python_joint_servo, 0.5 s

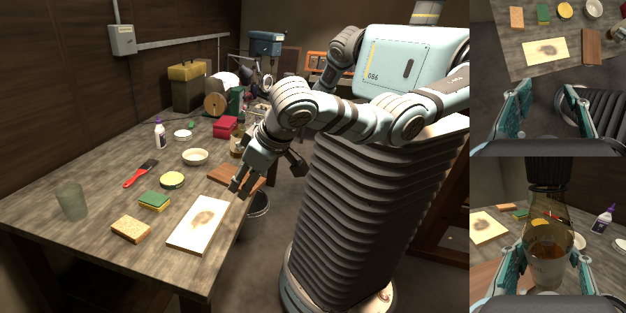R joints -36 36 109 -58 -21 87, 351 -395 149, 93 -17 -33, -13 -98 15, 62. L joints 67 -6 42 25 -103 -45, 561 57 295, 3 -45 -89, -85 -48 21, 58. Torso joints 319. Camera 801 452 614, -40 -77 -49, -90 44 3
right.servo_j([-0.631, 0.634, 1.903, -1.013, -0.366, 1.525])
right.gripper.move(0.062)
left.servo_j([1.169, -0.104, 0.731, 0.433, -1.797, -0.792])
left.gripper.move(0.058)
torso.move(0.319)

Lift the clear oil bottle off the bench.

right.servo_j([-0.417, 0.592, 2.006, 0.281, -0.380, -0.016])
right.gripper.move(0.053)
left.servo_j([1.178, -0.112, 0.746, 0.475, -1.810, -1.372])
